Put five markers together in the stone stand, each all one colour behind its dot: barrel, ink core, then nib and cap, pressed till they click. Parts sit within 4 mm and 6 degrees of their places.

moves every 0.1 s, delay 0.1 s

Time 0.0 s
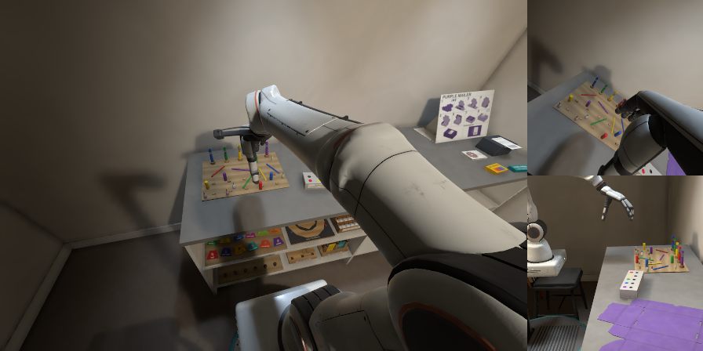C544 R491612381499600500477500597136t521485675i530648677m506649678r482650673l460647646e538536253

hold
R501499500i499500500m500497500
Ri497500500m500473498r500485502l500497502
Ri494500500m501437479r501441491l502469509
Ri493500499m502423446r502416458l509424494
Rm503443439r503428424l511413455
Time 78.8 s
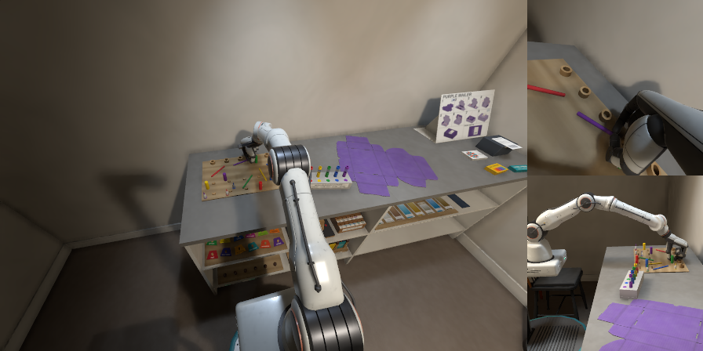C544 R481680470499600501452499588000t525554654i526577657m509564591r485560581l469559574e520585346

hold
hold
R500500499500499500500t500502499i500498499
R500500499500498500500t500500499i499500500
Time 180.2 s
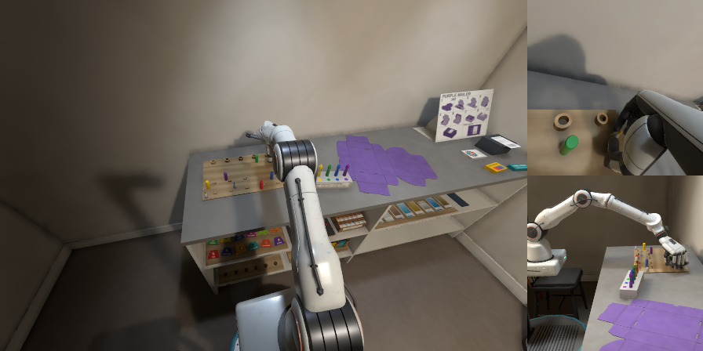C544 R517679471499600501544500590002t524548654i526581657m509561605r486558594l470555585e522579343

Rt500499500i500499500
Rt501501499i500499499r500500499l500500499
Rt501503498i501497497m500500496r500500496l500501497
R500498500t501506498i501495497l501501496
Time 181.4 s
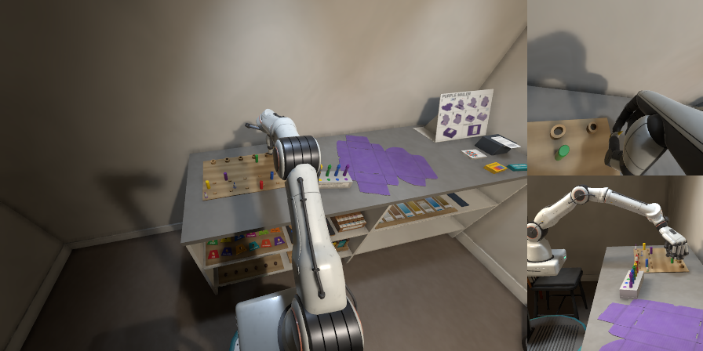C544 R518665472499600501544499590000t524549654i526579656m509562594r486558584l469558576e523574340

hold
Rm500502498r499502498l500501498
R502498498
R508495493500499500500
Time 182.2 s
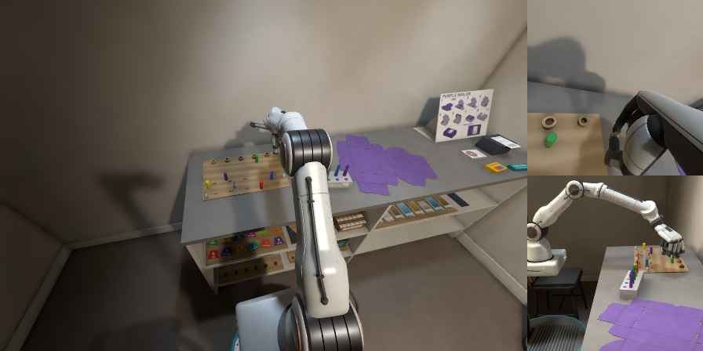C544 R525660465500600502540498592000t524549654i526579657m509564590r486560580l469559572e526567335

R537479470500490500500
R537479470500489500500
R537480469500489500500
R536480469500489500500
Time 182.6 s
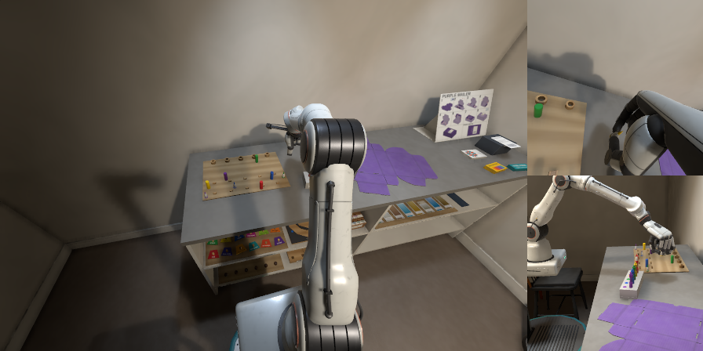C544 R541651452500600503526497597000t524549654i526579657m509564590r486560580l469559572e534554322

R535480470500489501500
R537479470500489501500
R536480470499489500500
R535481470499490500500
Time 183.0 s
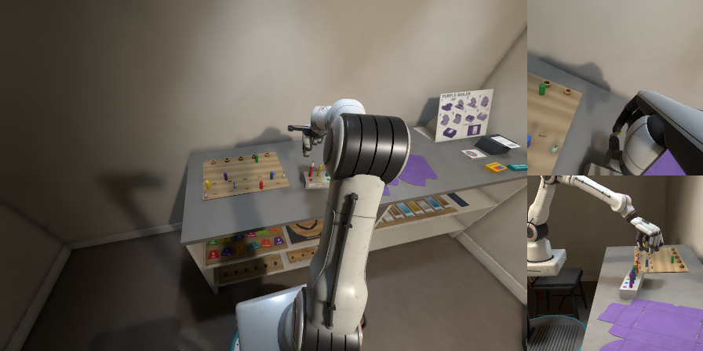C544 R556643440500600504510496599000t524549654i526579657m509564590r486560580l469559572e540546309

R534485471500491501500
R531498474500492501500
R526513479499493500500
R515522486
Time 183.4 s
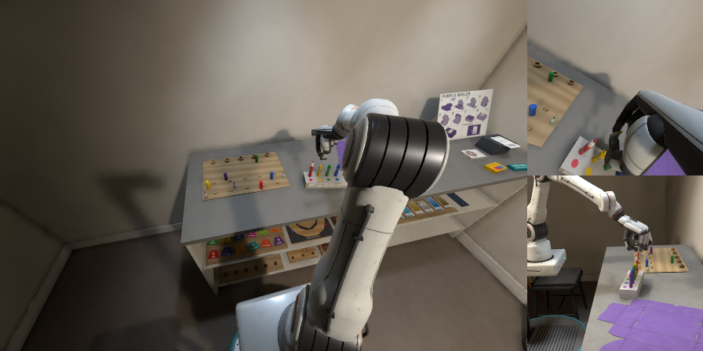C544 R570640428499600505496495600000t524549654i526579657m509564590r486560580l469559572e545542301

R506521494499498501500
R501513498
R500505499500500500500
hold
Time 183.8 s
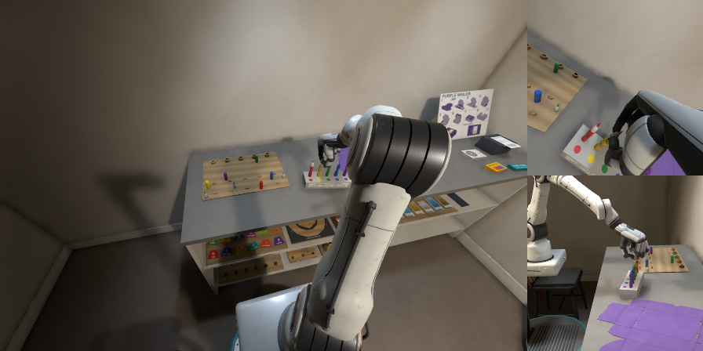C544 R573647426498600504493496600000t524549654i526579657m509564590r486560580l469559572e547543302

hold
hold
hold
hold
R499499499
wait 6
R500502499500500499500
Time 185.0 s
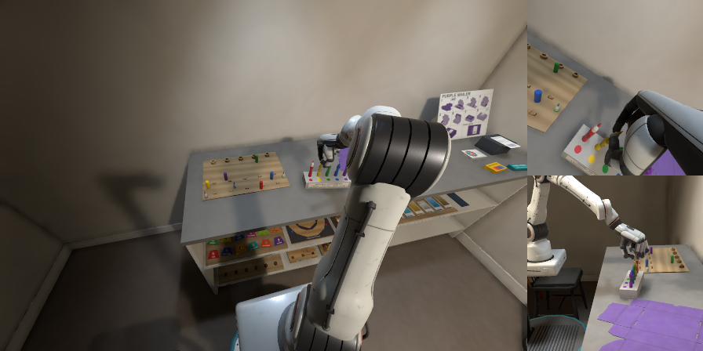C544 R573648426499600504494496600000t524549654i526579657m509564590r486560580l469559572e547543302

R499505499
R499506499
R499505499
R500505499
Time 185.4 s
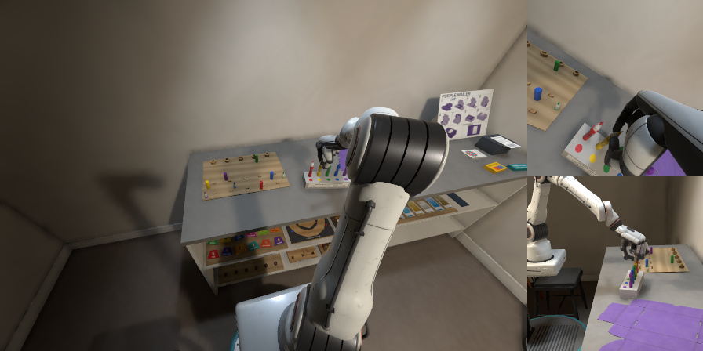C544 R573650426500600504494496600000t524549654i526579657m509564590r486560580l469559572e547544303

R500504499
R500502499
hold
hold
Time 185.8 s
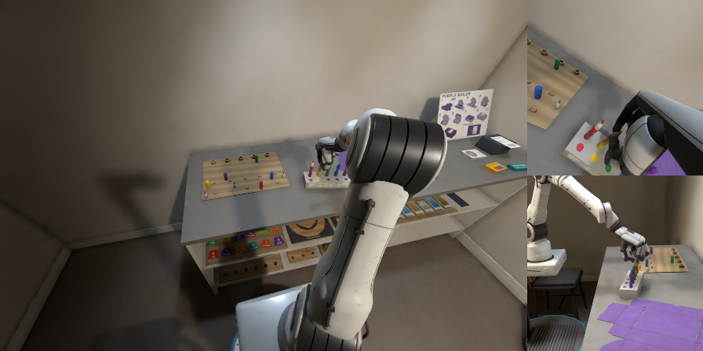C544 R573652426500600504494496600000t524549654i526579657m509564590r486560580l469559572e547544304

R500500499501500500500t500507497i501494496
R500503499502500500500t501509496i502492495
R500507498i502491495m500500499
R500511497t501510496
R499513497i501490496r500501499
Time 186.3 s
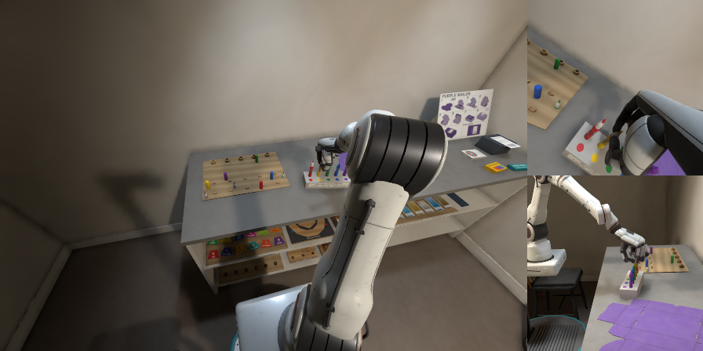C544 R573653426500600506494494600000t524550654i527578656m509564590r486560580l469559572e547544304

R499515497
R499518497
R499520496
hold
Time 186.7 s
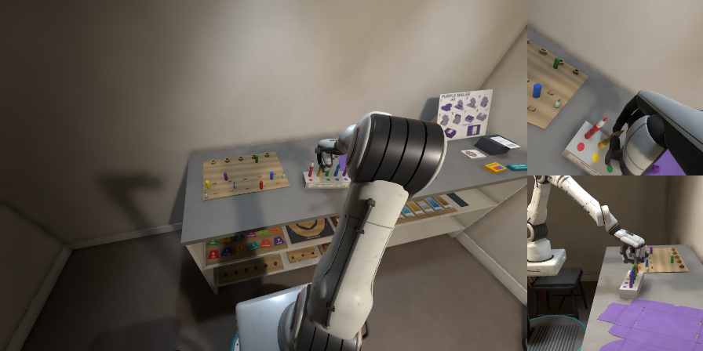C544 R573654426500600507494493600000t524550652i526579655m509564589r486561579l469559572e548544305

hold
R499512498
R499505499
R499499500
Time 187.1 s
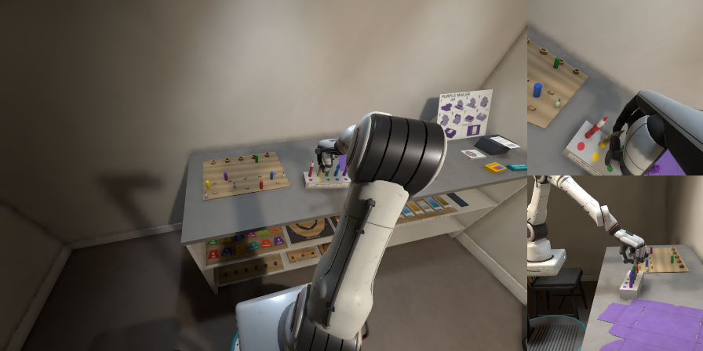C544 R573654426500600507494493600000t524550652i526579655m509564589r486561579l469559572e548544304

R499494500
R499492499
R500492499
R500495499
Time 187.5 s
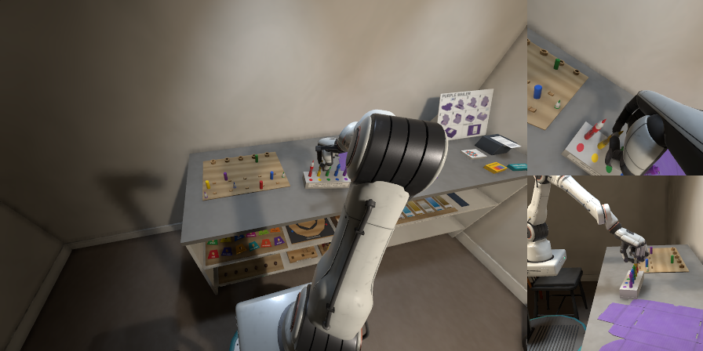C544 R573652426499600506494494600000t523550654i526578657m509564589r486561579l469559572e547544303

R500498499
hold
hold
hold
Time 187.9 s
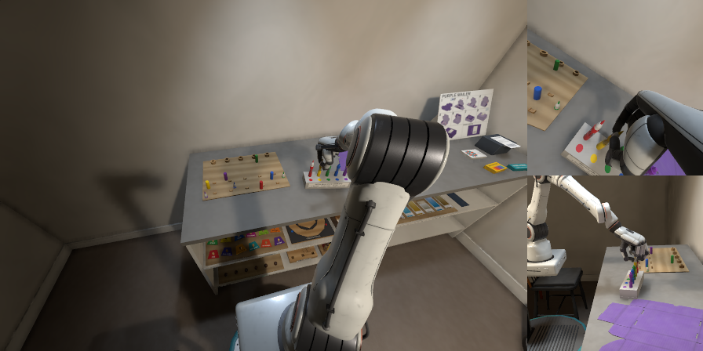C544 R573651426500600506494494600000t523550654i526578657m509564589r486561579l469559572e547544303

hold
hold
hold
R500504499t501507497i501493496
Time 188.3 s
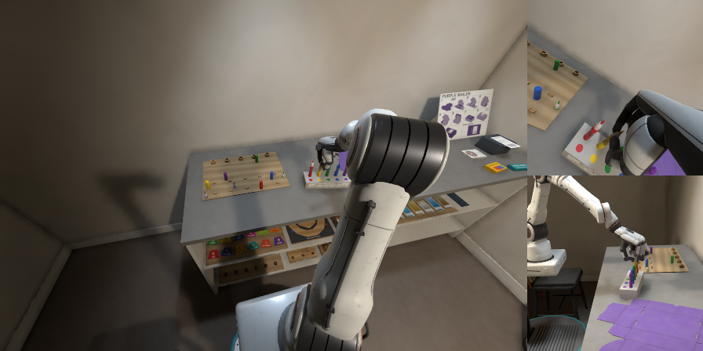C544 R573651426500600506494494600000t523550654i526578657m509564589r486561579l469559572e547544303

R500509499t500502499i500498499
Rt500499500i500501500
R500501499t500498500i500501500
Ri500502500
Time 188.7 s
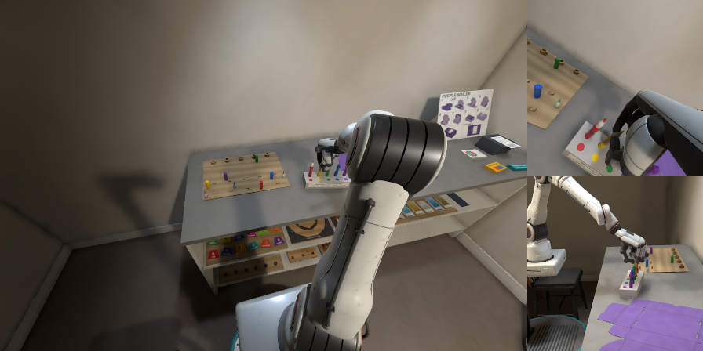C544 R573653426499600506494494600001t523549654i526579657m509564589r486561579l469559572e548544304

Rt501497500i500502500
Rt501494501i499509500m500499503r500499502l500499502
Rt501492501i499510500m500499508r500498506l501498505
Rt501496501m500499508r500498505l502496506
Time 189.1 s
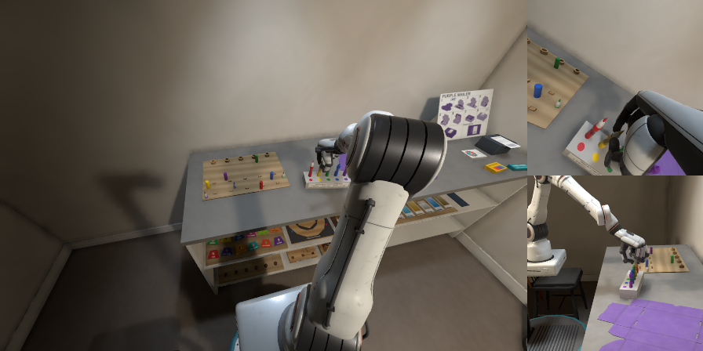C544 R573654426499600506494494600006t524546654i526583657m509564589r486561580l469559572e548544304

Rt500499500m500500509r500498509l501498507
Rt500502500m500500508r500500506
R500494499t500498500i499503500m500499507r500500505l500500504
R499483499t500497500i499504500r500500503
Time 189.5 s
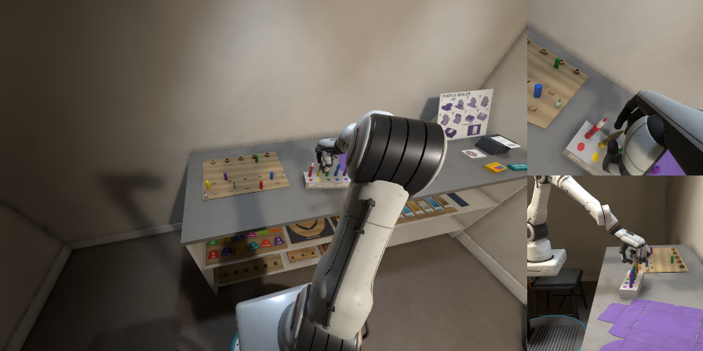C544 R573654426499600506494494600013t524542655i525591657m509562601r486558589l469556580e548544304

R493477499500499500500m500500502l501500502
R478479497500497500500r500499502l501500502
R464490496499493500500r500499502
R455503495499488499500l500500502
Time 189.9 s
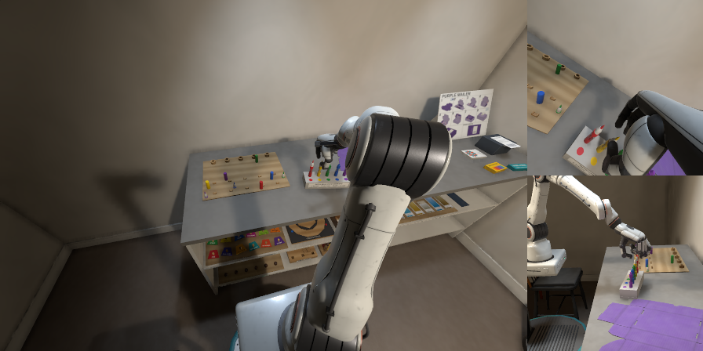C544 R569646425499600506492494599018t524539655i524595657m509562605r486558592l470556583e545542300

R453514495498484499500
R451516496498482500500
R453516498498483501500
R455518501499483501500
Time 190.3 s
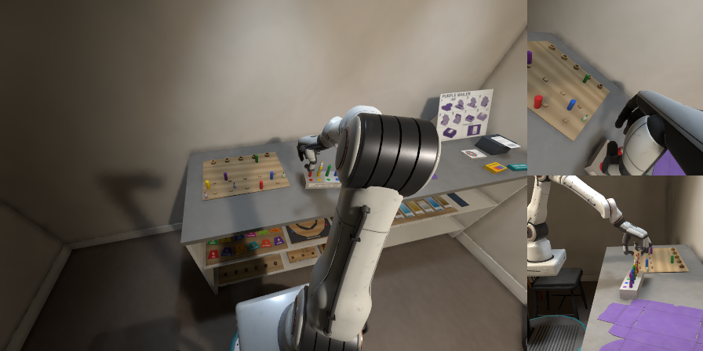C544 R549650424500600503471497596018t524539655i524595657m509562605r486557594l469556585e542542301

R461521508499484500500
R470523517499486500500
R480523522499490501500
R490519521500495501500
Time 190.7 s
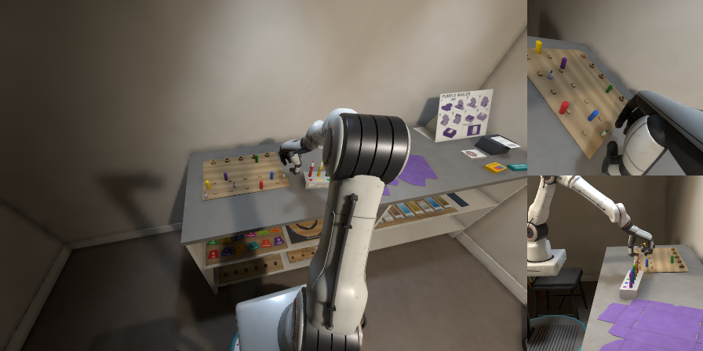C544 R532659427501600501449500586018t524539655i524595657m509562605r486557594l469556585e540547311

R496513516501498501500
R500505509
hold
hold
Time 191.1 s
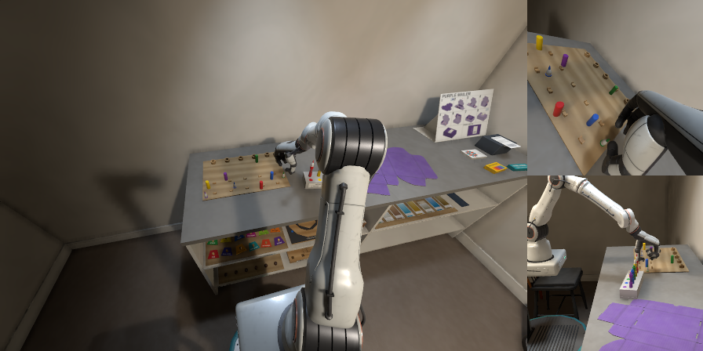C544 R529665434500600500445500583018t524539655i524595657m509562605r486557594l469556585e540552319

hold
hold
hold
hold
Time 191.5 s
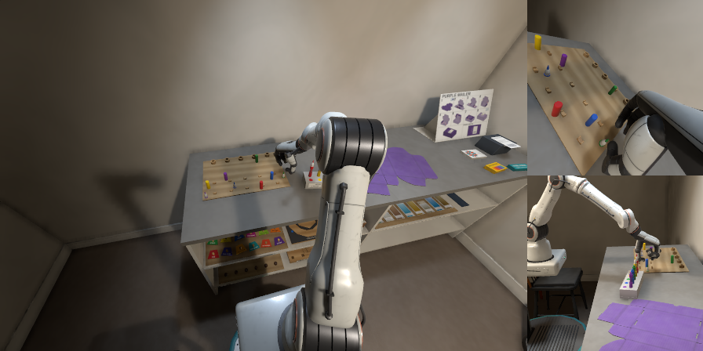C544 R529665435500600501445499583018t524539655i524595657m509562605r486557594l469556585e540552319

hold
R500506499t500505500i501494500
R500512500
R500518500i501494500
R501519500500500501500t500502500i500494500
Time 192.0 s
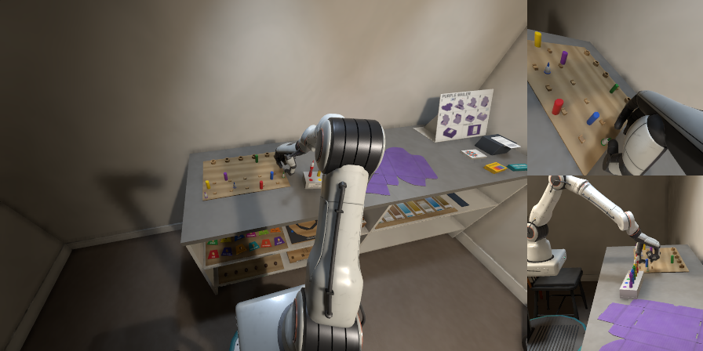C544 R529669435500600501445499583011t524543655i525590657m509562605r486557594l469556585e541553320

R501520498i500494500
R500517499t500502500i501494500
R499513499t500503500i501494500
R500510499t500504500i501494500
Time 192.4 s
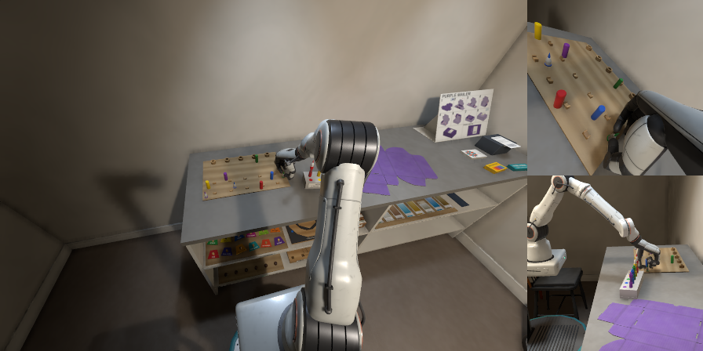C544 R530677435499600501445499583006t524545655i526583657m509562605r486557594l469556585e541556324

R500504499t500504500i500494500
Rt500504500i500494500
Rt500501499i500498498l501500499
R500500499t501503498i501497497m500500498r500500498l501500498
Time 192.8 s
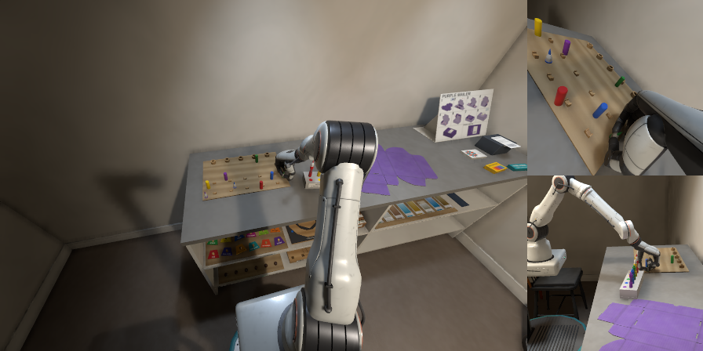C544 R530679435499600501445499583001t524548655i526578658m509562605r486557594l469556585e542557325

Rt501505497i501495496m500499495r500500496l501500496
Rr500500496
R500498499t501506498i501494498m500500495r500500496l501501496
R500492499m500500495r500500496l501501496
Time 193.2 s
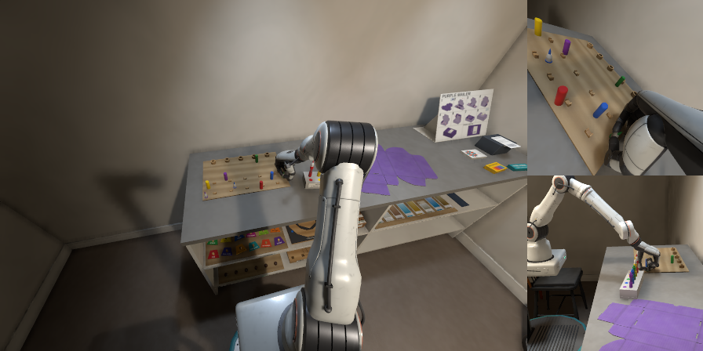C544 R530679435499600501445499583000t524548654i526578656m509561600r486557590l470556581e542557325

R500485499r500500496
R500478499i501494497m500500496r500501496l500501497
R500473500m500500496r500501496l500501497
R501472500
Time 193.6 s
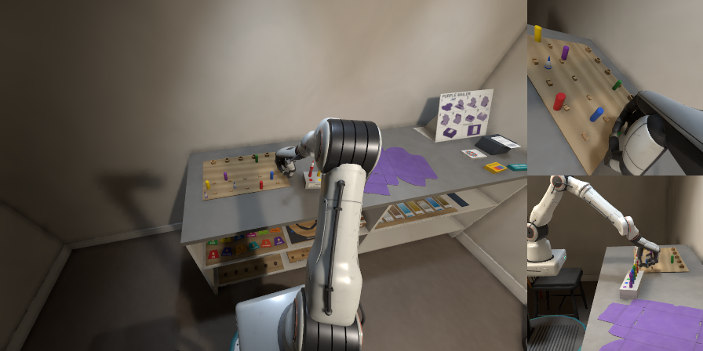C544 R530673435499600501445499583000t525548654i526577657m510562595r486557585l470558577e541555323

R500475499t500506498m500501496r499501496l500501497
R500484499
hold
Rm500502498r500502499l500501498
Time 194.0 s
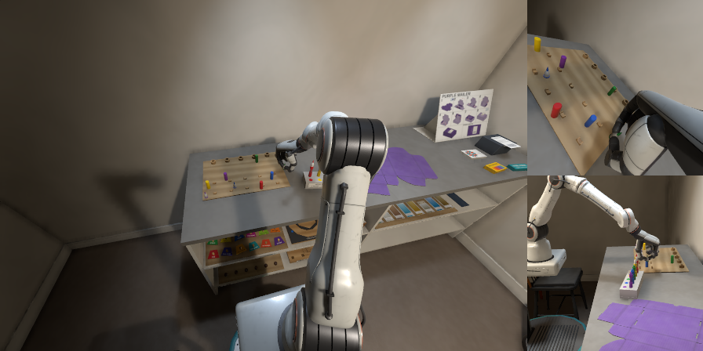C544 R530664435499600501445499583000t524549654i526577657m510563590r486558581l469559573e541552319

hold
R501497499
R502488499r499502499
R505476499500502500500
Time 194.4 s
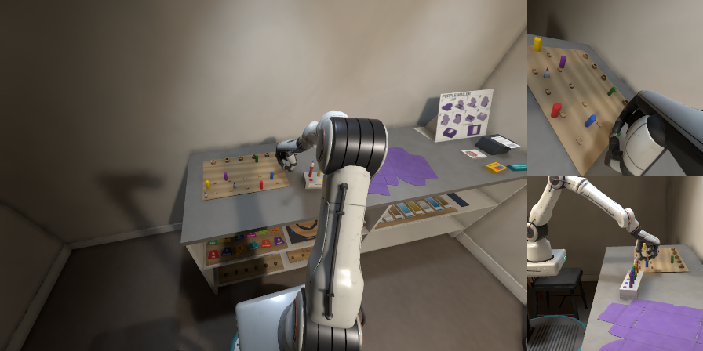C544 R530664435499600501445499583001t524549654i526577657m510564589r486560580l469560572e541552319

R516468497500505499500
R528464495499508499500
R539468493499510500500
R546473493499512500500
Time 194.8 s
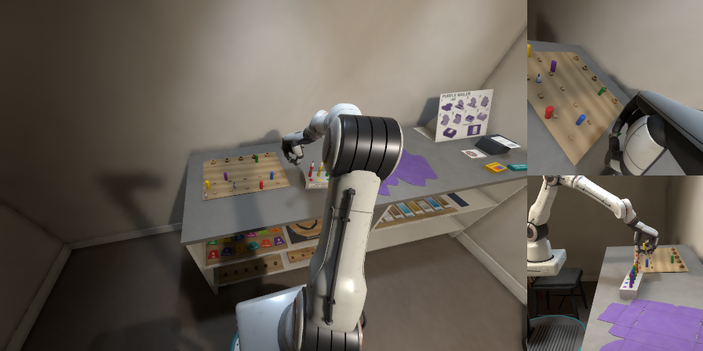C544 R538650433500600500452500588001t524549654i526577657m510564589r485561579l469560572e541548313

R549475492499513499500
R549475492499513499500
R549475492499513499500
R548477492498513499500
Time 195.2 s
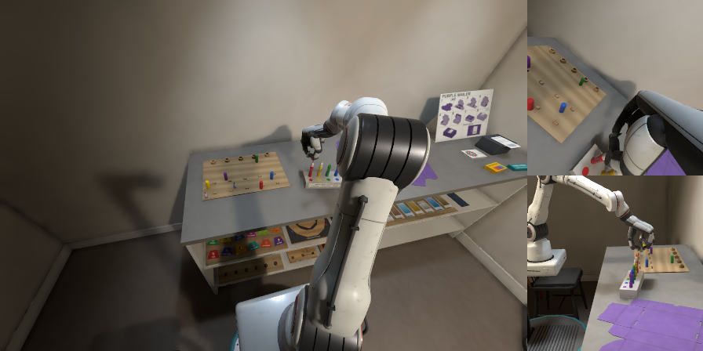C544 R559640430500600500470500595001t524549654i526578657m510564589r485561579l469560572e545545307

R548483492498512499500
R546493493499511499500
R537511494499509499500
R525526495499507499500
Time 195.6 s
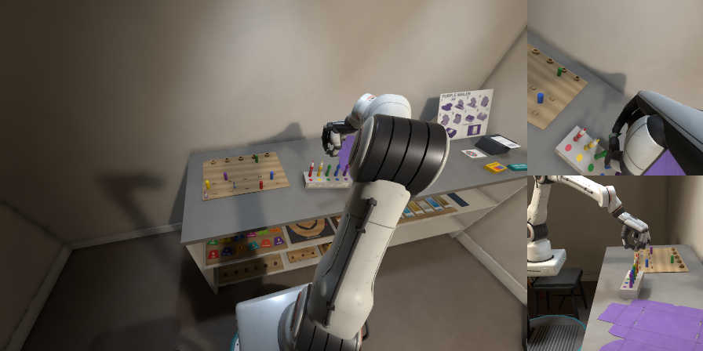C544 R579635427499600498487502599001t524549654i526578657m510564589r485561579l469560572e549545304

R513531497499505499500
R505526498
R500516499
R499506499
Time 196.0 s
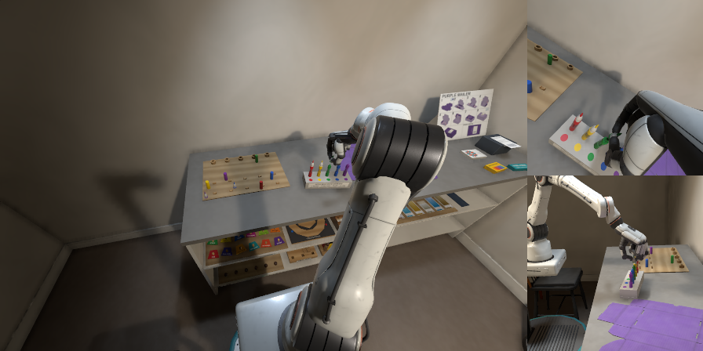C544 R584647426499600497493503600001t524549654i526578657m510564589r485561579l469560572e552547307

hold
hold
hold
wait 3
R500500499500501499500
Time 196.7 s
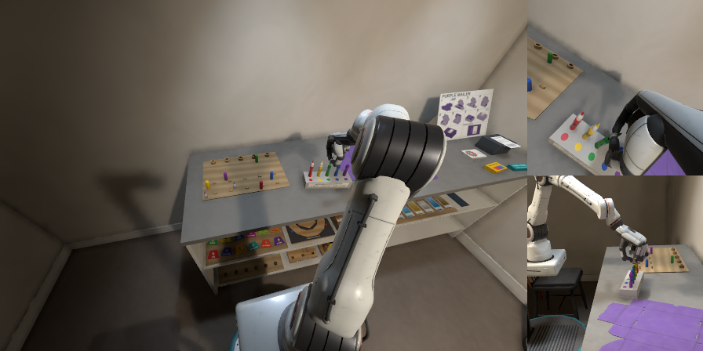C544 R584647426500600497493503600001t524549654i526578657m510564589r485561579l469560572e552547307

R499502499500501497500
R498502499499500496500
R499502499499500497500
R500503499
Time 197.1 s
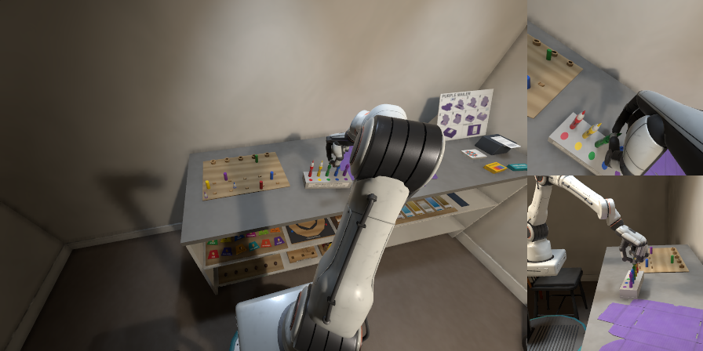C544 R584648426503600496494504600001t524549654i526578657m510564589r485561579l469560572e551547307

R500505499500500499500t502506498
R499505499
R499505499
hold
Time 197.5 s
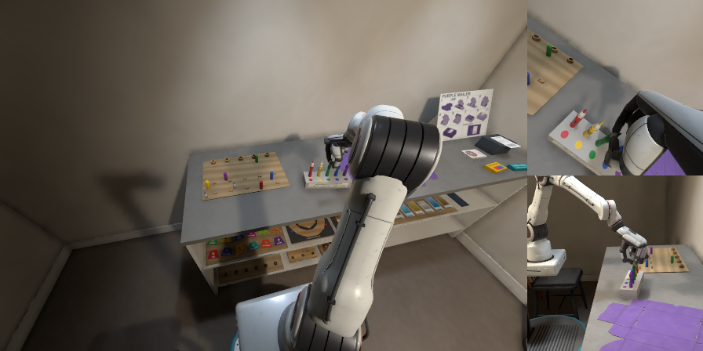C544 R584651426505600496494505600001t525549654i526578657m510564589r485561579l469560572e551547308

hold
hold
R499501497506499501500t501509496i502491495l500499501
R500503496510499501500t501510496
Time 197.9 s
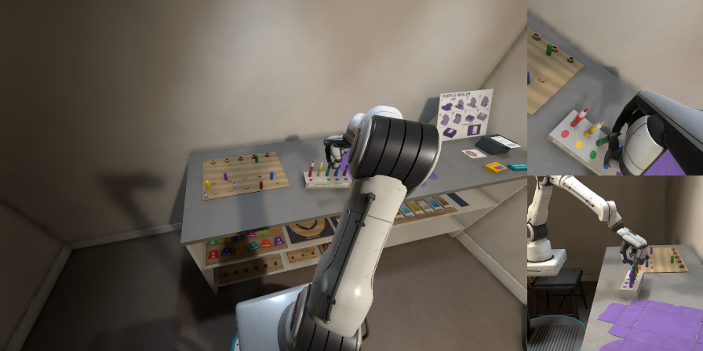C544 R584651426505600496494505600001t525549654i526578657m510564589r485561579l469560572e551547308

R501507496508501500500t501511496i502490495
R501511497503501500500l501500500
R499514497t502509497
R499517497
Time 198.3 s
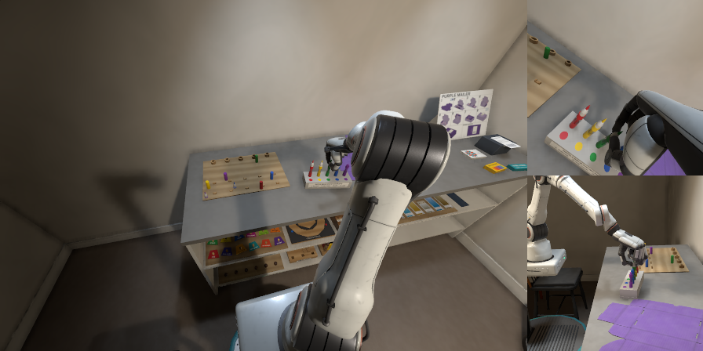C544 R584653427505600506494494600000t524550653i527578657m510564589r485561579l468559572e551545305

R499518497t501510497
R499520497
R499520497
R499519496
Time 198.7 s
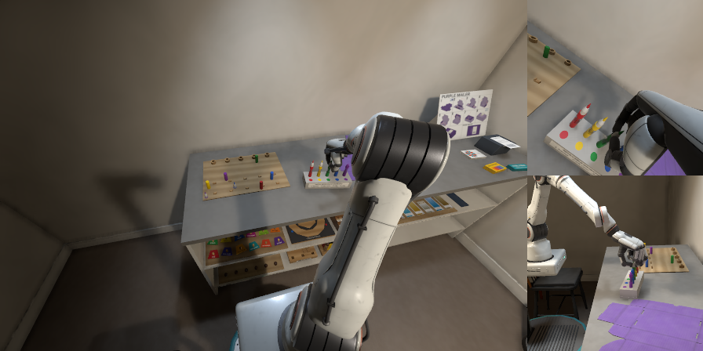C544 R585654427505600507494493600001t524549652i527578655m510564589r485561579l469559572e551546306

R499513497
R499506498
R499499499
R499494500
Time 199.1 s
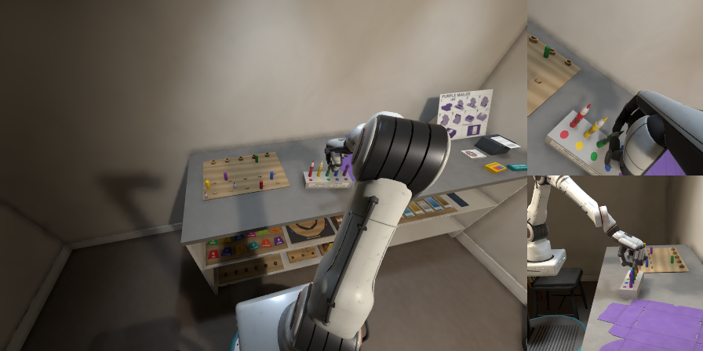C544 R584654426504600506494494600000t524549653i527578656m510564589r485561579l469559572e551545306

R499492500
R499492500
hold
R500498499
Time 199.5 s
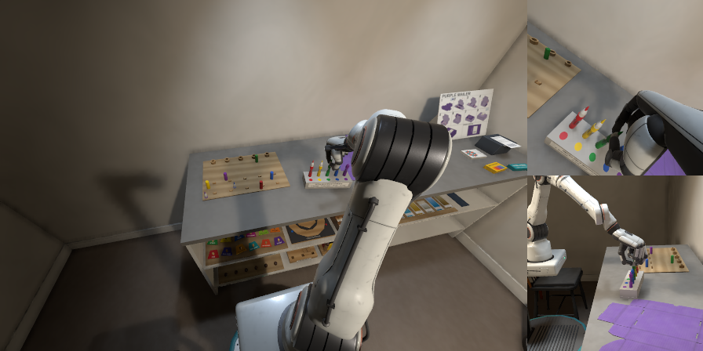C544 R584651426504600506494495600000t524549654i527577657m510564589r485561579l469559572e550545304

R500499499
hold
Rt501508497i501492496
R500504499t500503499i500497499
R500509499t500499500i500501500
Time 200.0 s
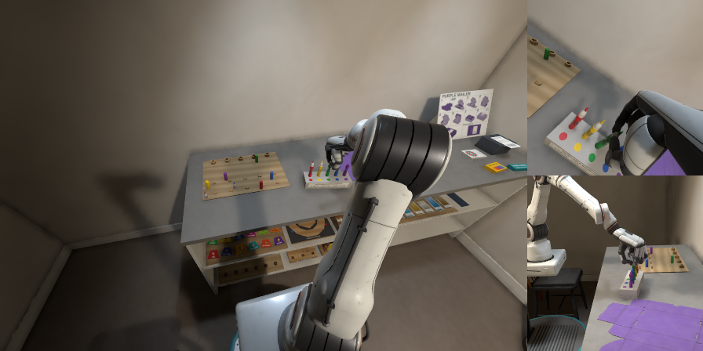C544 R584651426505600506494495600001t523549655i526577657m510564589r485561579l469559572e550545305

Rt500499500
R499501499t500498500i500502500
Rt500498500i500502500
Rt500494500i499507500m500499503r500499502l500499502
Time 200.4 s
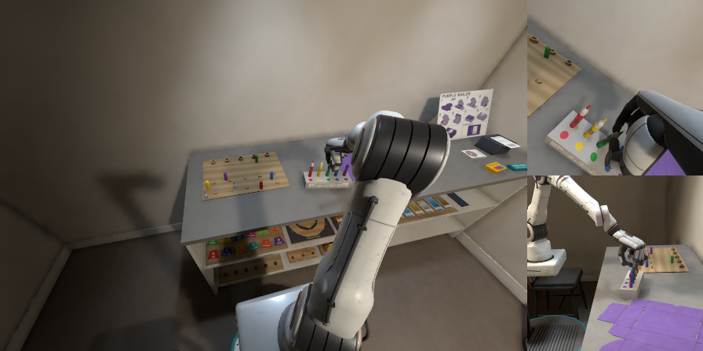C544 R584653426504600505494495600004t523547655i526580657m510564589r485561579l469559572e551545305

Rt501492500i499512499m500499508r500500505
R500499499t501495500i499509499m499499508r500498505l501497507
Rt501499500m499500509r500497509l501499504
R500497499t500502500i499501500m499499508l502497505
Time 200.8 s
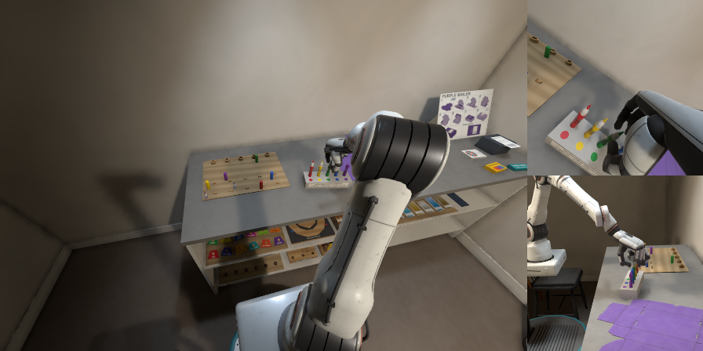C544 R584654426504600505494495600015t524540655i525590656m509563597r485560584l469557577e551546305

R500487499501500500500t500498500i499504500m500499507r500501505l502498504
R499476499m500500503r500500503l501498504
R492466498502501501500m500500502r500500503
R483465497502502503500t500499500l500500502
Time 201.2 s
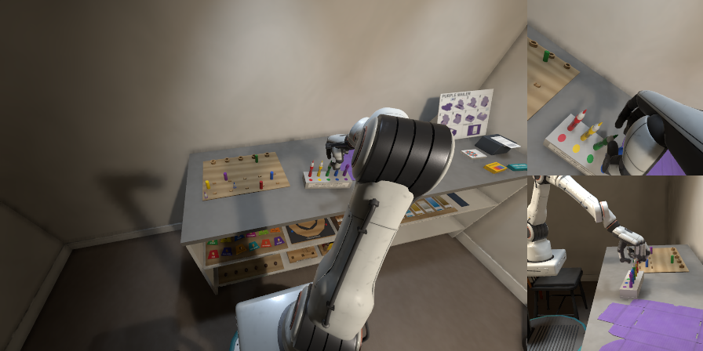C544 R584647426504600507494494600018t524539655i524594656m509562604r486558591l470554582e550544303

R468477496499504506500r500499502l501501502
R458494496493505510500m500500501
R453505497489506511500
R456507498488508511500
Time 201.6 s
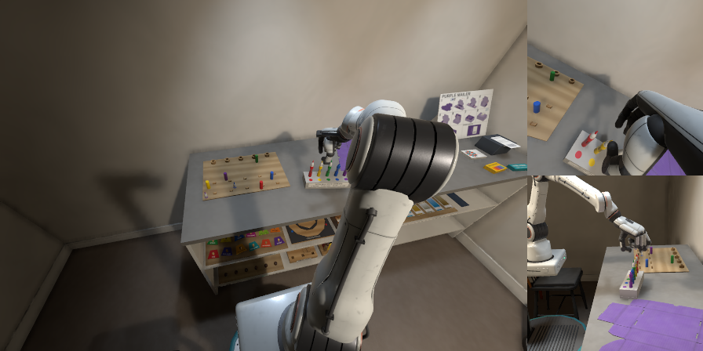C544 R569640425494600502501498600018t524538654i524594656m509562605r486557594l470555584e545542299

R457507498487510510500
R460506498487510508500
R460507498487511506500
R462506498487512505500
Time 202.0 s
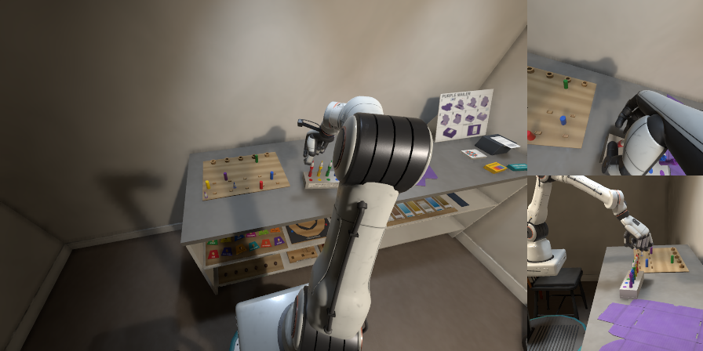C544 R549643423479597485515518597018t524538655i524594656m509562605r486557594l470555584e542543303

R463506497487513503500
R464506497488514501500
R463506497489515499500
R464505497491515498500
